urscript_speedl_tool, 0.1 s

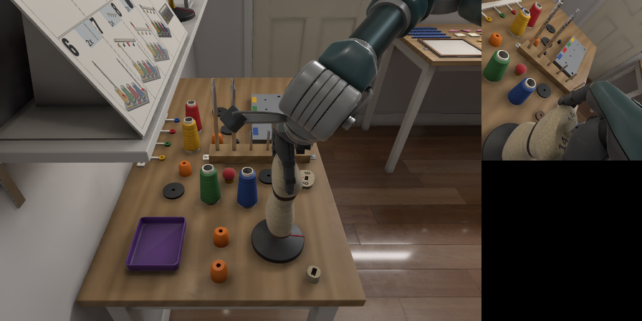R 78 367 427, 5 100 2, -7 -2 100, 86, tips 15 -4 124, 24 96 127, 7 99 125, -10 40 59, -21 40 53. Base. Camera 591, 0 63 77, 100 1 0

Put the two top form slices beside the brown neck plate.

speedl(in_tool([0.002, -0.006, -0.014, 0.00, 0.00, 0.00]), a=5)
rq_move(66)
set_thumb([0.000, 0.000, 0.000])
set_index([0.000, 0.000, 0.000])
set_middle([0.000, 0.000, 0.000])
set_ring([0.000, 0.000, 0.000])
set_little([-0.004, 0.010, -0.008])
set_base([0.000, 0.000, 0.00])
